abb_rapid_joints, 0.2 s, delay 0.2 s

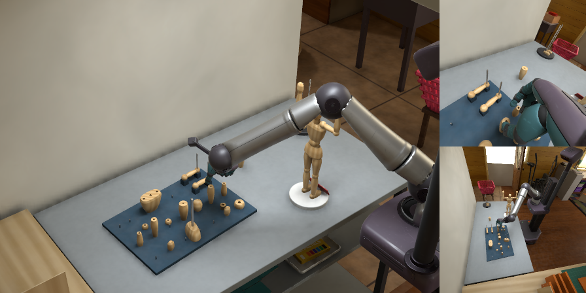R joints -30 56 22 70 -68 68 148, 619 323 123, 33 16 -93, 44 -90 0, 19, tips 15 23 124, 16 70 125, 6 43 74, -10 40 66, -22 39 60. Torso joints 606. Base. Camera -703 1328 1517, 62 -49 -61, -62 -79 0
MoveAbsJ [-29.5,56.0,22.1,70.0,-67.9,68.1,147.7], vmax, fine, tool0;
g_MoveTo 18.5;
Set_thumb [15.2,23.3,124.1];
Set_index [15.6,70.2,124.8];
Set_middle [6.2,43.4,74.1];
Set_ring [-9.9,40.0,66.4];
Set_little [-21.5,39.1,59.9];
Set_torso [606.0];
Set_base [0.0,0.0,0.0];

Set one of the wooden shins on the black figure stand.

MoveAbsJ [-30.2,57.6,21.3,70.1,-68.6,66.6,149.3], vmax, fine, tool0;
g_MoveTo 18.7;
Set_thumb [15.3,23.1,124.1];
Set_index [15.5,70.3,124.8];
Set_middle [6.3,43.5,73.8];
Set_little [-20.9,39.1,59.3];
Set_base [0.2,0.0,0.0];
